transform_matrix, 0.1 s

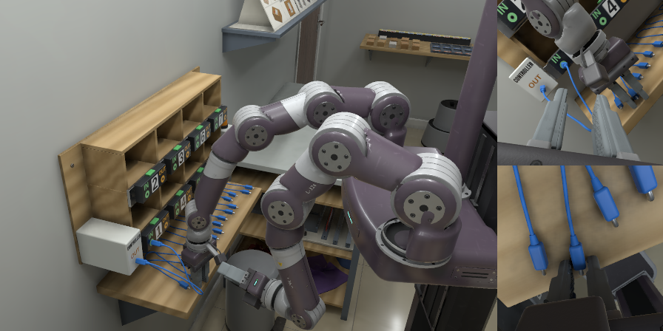R 497 -94 12, 0 -1 -100, -51 -86 1, 18. L 410 10 146, 84 -54 -8, -37 -45 -81, 30. Base. Camera 325 837 902, 4 -87 -48, -100 -7 3
right matrix: 0.858 -0.514 -0.004 0.497 -0.514 -0.858 -0.006 -0.094 0.000 0.007 -1.000 0.012; gripper: 0.018
left matrix: -0.409 -0.368 0.835 0.410 -0.708 -0.450 -0.545 0.010 0.576 -0.814 -0.077 0.146; gripper: 0.030
base: 0.000 0.000 0.000

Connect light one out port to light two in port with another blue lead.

right matrix: 0.858 -0.514 -0.005 0.497 -0.514 -0.858 -0.007 -0.095 0.000 0.008 -1.000 0.011; gripper: 0.000
left matrix: -0.408 -0.369 0.835 0.410 -0.708 -0.450 -0.545 0.010 0.576 -0.813 -0.077 0.146
